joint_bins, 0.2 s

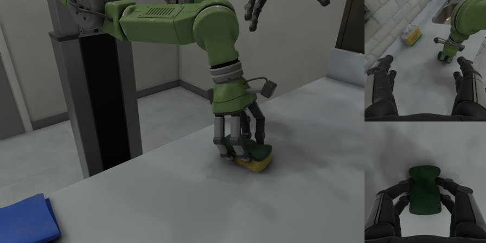R joints -19 25 25 44 24 -88 121, 664 -6 22, 33 8 -94, 24 -97 0, 39, tips 18 -28 147, 18 26 146, -18 28 146, -18 -30 146. L joints 15 -15 58 85 75 -105 57, 597 161 272, 65 -52 -55, -75 -55 -38, 126, tips 18 74 147, 18 -74 147, -18 -74 147, -18 74 147. Torso joints 784. Camera 975 -400 360, -70 53 -49, 61 79 -2

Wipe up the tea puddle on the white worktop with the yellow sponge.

129 115 136 138 131 122 129 48 128 128 128 128 128 128 128 128 128 128 128 128 128 128 128 128 128 128 128 255 128 128 128 128 128 128 128 128 128 128 128 128 128
